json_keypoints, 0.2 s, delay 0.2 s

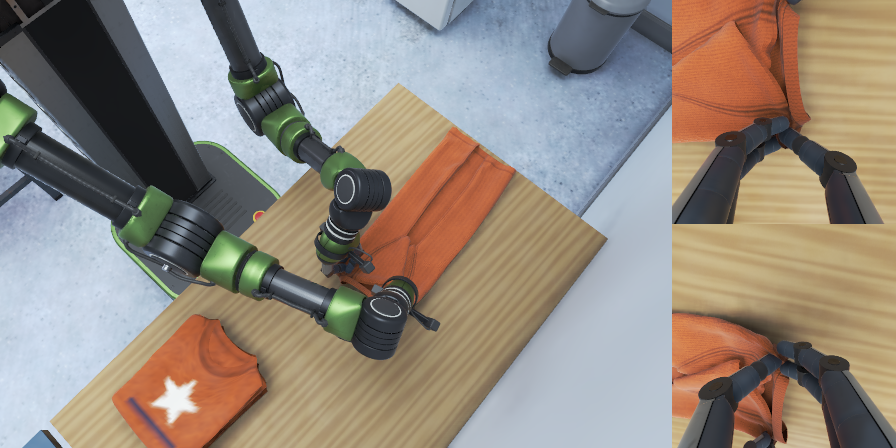R 700 56 55, 4 5 -100, 23 -97 -4, 0, tips 0 -11 144, 12 1 147, -12 2 145. L 563 63 56, 14 0 -99, -11 -99 -2, 0, tips 0 3 145, 12 -4 147, -12 -8 146. Base. Camera 748 -174 1102, -23 26 -94, 74 67 1
{"right": {"points": [696.1, 50.1, 174.8, 698.2, 65.9, 55.4, 702.8, 46.4, 54.6], "thumb": [0.0, -10.6, 143.7], "index": [11.5, 1.3, 146.8], "middle": [-11.5, 2.1, 145.4]}, "left": {"points": [546.1, 62.7, 174.6, 562.3, 52.6, 55.7, 564.5, 72.5, 56.0], "thumb": [0.0, 3.0, 144.9], "index": [11.5, -3.6, 146.8], "middle": [-11.5, -8.3, 145.8]}, "base": [0.0, 0.0, 0.000]}

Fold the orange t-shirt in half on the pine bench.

{"right": {"points": [689.6, 68.3, 212.1, 697.1, 79.9, 92.5, 700.4, 60.2, 92.5], "thumb": [0.0, 19.1, 124.6], "index": [11.5, -25.3, 130.1], "middle": [-11.5, -21.0, 131.1]}, "left": {"points": [537.2, 86.2, 209.5, 561.1, 65.9, 93.2, 562.6, 85.8, 91.8], "thumb": [0.0, -29.2, 121.6], "index": [11.5, 23.7, 130.1], "middle": [-11.5, 15.9, 132.5]}, "base": [0.0, -0.1, 0.000]}
